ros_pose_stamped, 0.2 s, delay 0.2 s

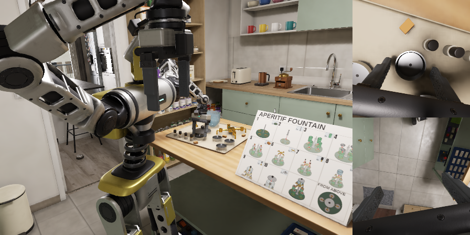R 330 -290 462, 0 0 -100, 0 100 0, 110. L 24 573 39, -4 -21 -98, -98 22 0, 73. Base. Camera 553 -680 555, -46 84 -29, 88 47 -5
right_pose: {position: {x: 0.3299, y: -0.2897, z: 0.4622}, orientation: {x: 0.000, y: 1.000, z: 0.000, w: 0.000}}
right_gripper: {position: 0.1100}
left_pose: {position: {x: 0.0238, y: 0.5731, z: 0.0391}, orientation: {x: 0.622, y: -0.776, z: 0.068, w: 0.081}}
left_gripper: {position: 0.0733}
base: {forward: 0.0000, left: 0.0000, turn_left: 0.000}

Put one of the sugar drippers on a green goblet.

right_pose: {position: {x: 0.3298, y: -0.2896, z: 0.4624}, orientation: {x: 0.000, y: 1.000, z: 0.000, w: 0.000}}
left_pose: {position: {x: 0.0242, y: 0.5734, z: 0.0247}, orientation: {x: 0.620, y: -0.778, z: 0.065, w: 0.082}}
base: {forward: 0.0000, left: 0.0001, turn_left: 0.000}
